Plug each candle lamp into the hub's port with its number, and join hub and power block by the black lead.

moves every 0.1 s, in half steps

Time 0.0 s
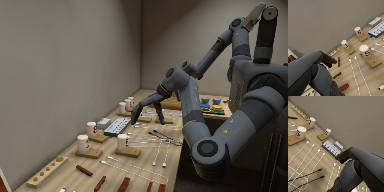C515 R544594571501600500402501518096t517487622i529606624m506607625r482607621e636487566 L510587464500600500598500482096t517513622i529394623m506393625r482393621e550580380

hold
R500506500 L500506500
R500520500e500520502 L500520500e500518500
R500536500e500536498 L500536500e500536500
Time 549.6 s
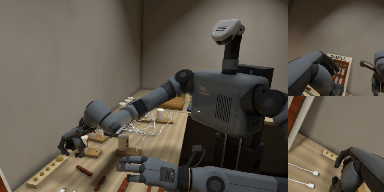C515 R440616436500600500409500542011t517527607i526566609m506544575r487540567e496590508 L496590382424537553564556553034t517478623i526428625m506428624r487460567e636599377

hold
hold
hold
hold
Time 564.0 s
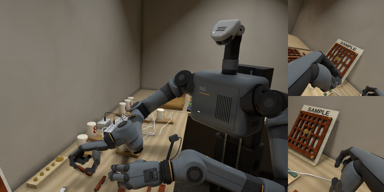C515 R447625427469589466405471511014t517525608i526568609m506544575r487540567e500600531 L486597390424536554564524573000t518460623i524450624m506446625r486457556e621618395

R433536541533530462500e485478452 L523480483473512518500
R435538541531528462500e485478452 L523482483477510517500
R435540541527526465500e487478452 L523482483479510515500
R437544541524522472500 L521482485478508513500
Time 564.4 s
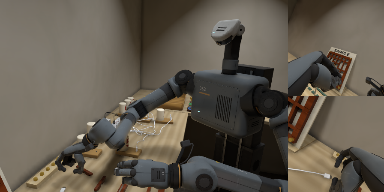C515 R434634436491599491404493526014t517525608i526568609m506544575r487540567e497596521 L491593385424537553565544562000t518460623i524450624m506446625r486457556e629611386

R443546537520518477500 L521480485480508513500
R463552527513512485500 L521482485484508512500
R480552513507506492500 L519482485488506509500
R493534506 L512490491
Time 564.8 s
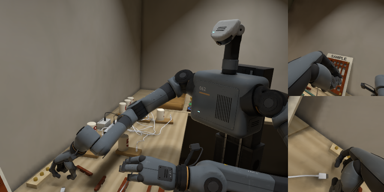C515 R428645441501600500405501533014t517525608i526568609m506544575r487540567e497594513 L495589382423537553564555554000t518460623i524450624m506446625r486457556e634602379

R498510502
hold
hold
R499514494500490502500
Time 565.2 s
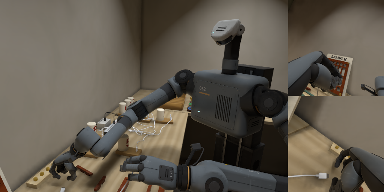C515 R428645441500600500405500532014t517525608i526568609m506544575r487540567e497594513 L495589382424537553564555554000t518460623i524450624m506446625r486457556e635601378

R497528488500478502500
R497536488500470500500 L500500500498500500500
R496532491500470500500
R497528495500476500500
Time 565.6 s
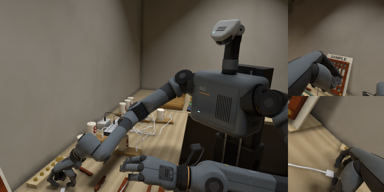C515 R427653439500600500401500511014t517525608i526568609m506544575r487540567e498596514 L495589382424537552564556553000t518460623i524450624m506446625r486457556e635601378

R500524498500482500500
R502516500
hold
R500500500498500500500
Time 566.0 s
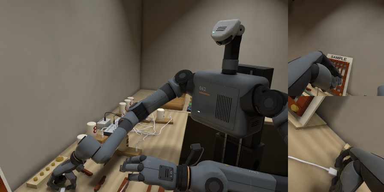C515 R427656439500600500400500506014t517525608i526568609m506544575r487540567e498597515 L495589382423537552564556553000t518460623i524450624m506446625r486457556e635601378

hold
hold
hold
R500502500
R500504500
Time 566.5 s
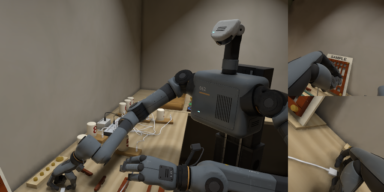C515 R427656439500600500400500506014t517525608i526568609m506544575r487540567e498597516 L495589382424537552564556553000t518460623i524450624m506446625r486457556e635601378

R502504500
R502506500t501503500i500497500
Rt500505500i499495500
hold
